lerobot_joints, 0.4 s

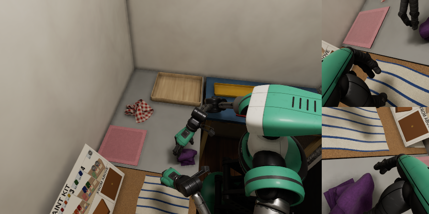R joints 57 32 -44 130 54 -95 22, 406 -18 907, -5 -5 -100, 65 76 -8, 96, tips 15 -9 124, 24 102 126, 6 102 126, -10 40 66, -22 39 59. L joints 46 71 -22 132 81 -74 10, 439 195 948, 0 -1 -100, -77 64 -1, 36, tips 15 -21 124, 24 -73 125, 6 -73 125, -10 -40 66, -21 -39 59. Torso joints 186. Base. Camera 415 575 1861, 14 -67 -73, -98 -20 0
{"right_j1.pos": 56.5, "right_j2.pos": 31.5, "right_j3.pos": -44.5, "right_j4.pos": 129.6, "right_j5.pos": 54.5, "right_j6.pos": -94.9, "right_j7.pos": 21.6, "right_grip.pos": 100, "right_thumb_x.pos": 14.8, "right_thumb_y.pos": -8.8, "right_thumb_z.pos": 124.1, "right_index_x.pos": 23.9, "right_index_y.pos": 102.1, "right_index_z.pos": 125.6, "right_middle_x.pos": 6.3, "right_middle_y.pos": 101.7, "right_middle_z.pos": 125.6, "right_ring_x.pos": -9.7, "right_ring_y.pos": 40.4, "right_ring_z.pos": 65.7, "right_little_x.pos": -21.5, "right_little_y.pos": 39.2, "right_little_z.pos": 59.4, "left_j1.pos": 46.2, "left_j2.pos": 70.8, "left_j3.pos": -22.1, "left_j4.pos": 131.6, "left_j5.pos": 81.1, "left_j6.pos": -74.0, "left_j7.pos": 10.4, "left_grip.pos": 38, "left_thumb_x.pos": 14.9, "left_thumb_y.pos": -21.5, "left_thumb_z.pos": 124.4, "left_index_x.pos": 23.7, "left_index_y.pos": -72.7, "left_index_z.pos": 125.3, "left_middle_x.pos": 6.1, "left_middle_y.pos": -72.7, "left_middle_z.pos": 125.2, "left_ring_x.pos": -9.8, "left_ring_y.pos": -40.2, "left_ring_z.pos": 66.0, "left_little_x.pos": -20.9, "left_little_y.pos": -39.4, "left_little_z.pos": 59.3, "t1.pos": 186.2, "forward.pos": 0.0, "left.pos": 0.0, "turn_left.pos": 0.0}

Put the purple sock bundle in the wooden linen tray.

{"right_j1.pos": 55.3, "right_j2.pos": 30.8, "right_j3.pos": -46.5, "right_j4.pos": 133.8, "right_j5.pos": 42.9, "right_j6.pos": -99.4, "right_j7.pos": 38.1, "right_grip.pos": 99, "right_thumb_x.pos": 14.8, "right_thumb_y.pos": -7.9, "right_thumb_z.pos": 124.3, "right_index_x.pos": 23.9, "right_index_y.pos": 102.1, "right_index_z.pos": 125.8, "right_middle_x.pos": 6.3, "right_middle_y.pos": 101.9, "right_middle_z.pos": 125.6, "right_ring_x.pos": -9.8, "right_ring_y.pos": 40.4, "right_ring_z.pos": 65.9, "right_little_x.pos": -21.3, "right_little_y.pos": 39.3, "right_little_z.pos": 59.0, "left_j1.pos": 46.2, "left_j2.pos": 70.8, "left_j3.pos": -22.1, "left_j4.pos": 131.6, "left_j5.pos": 81.0, "left_j6.pos": -74.0, "left_j7.pos": 10.4, "left_grip.pos": 38, "left_thumb_x.pos": 14.9, "left_thumb_y.pos": -21.7, "left_thumb_z.pos": 124.4, "left_index_x.pos": 23.6, "left_index_y.pos": -72.6, "left_index_z.pos": 125.3, "left_middle_x.pos": 6.1, "left_middle_y.pos": -73.4, "left_middle_z.pos": 125.2, "left_ring_x.pos": -9.9, "left_ring_y.pos": -40.5, "left_ring_z.pos": 66.6, "left_little_x.pos": -20.6, "left_little_y.pos": -39.4, "left_little_z.pos": 59.4, "t1.pos": 186.2, "forward.pos": 0.2, "left.pos": 0.0, "turn_left.pos": 0.0}
